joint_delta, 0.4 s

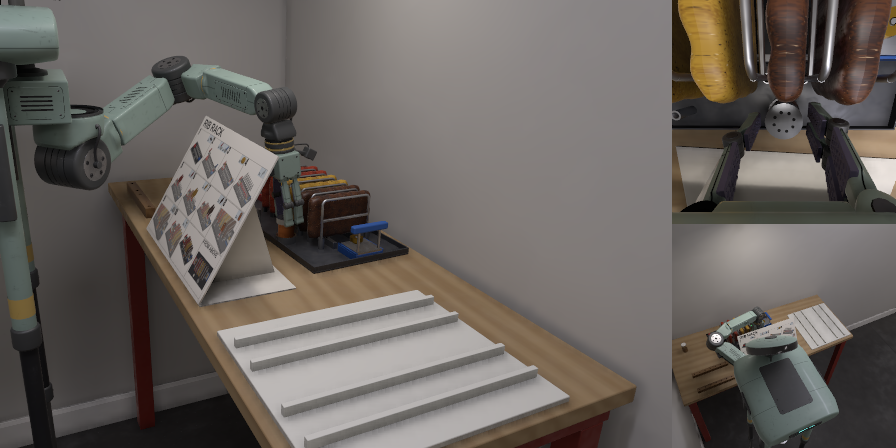R joints -46 112 83 118 74 84 -80, 653 -117 62, 12 1 -99, 11 -99 0, 56. Torso joints 613. Base. Camera 173 -1331 505, 42 84 -34, 90 -43 5

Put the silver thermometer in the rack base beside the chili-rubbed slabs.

R500489473491497531502501
